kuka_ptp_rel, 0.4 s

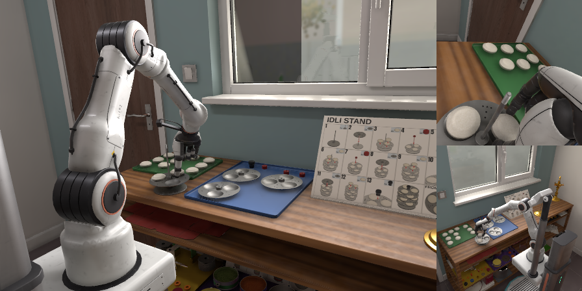R joints -12 24 105 43 39 -76, 625 253 885, -14 17 -98, 76 65 0, 28, tips 22 33 177, 22 102 178, 9 62 94, -14 59 84, -30 57 76. Torso joints 461. Base. Camera -337 -601 1312, 80 54 -25, 54 -84 -6

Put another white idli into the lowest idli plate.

PTP_REL {A1 0.01, A2 0.04, A3 -0.05, A4 -0.02, A5 0.01, A6 0.01}
GRIP(33.1)
SET_thumb({thumb_x -0.2, thumb_y -5.3, thumb_z 0.1})
SET_index({index_x -0.2, index_y 5.2, index_z 0.2})
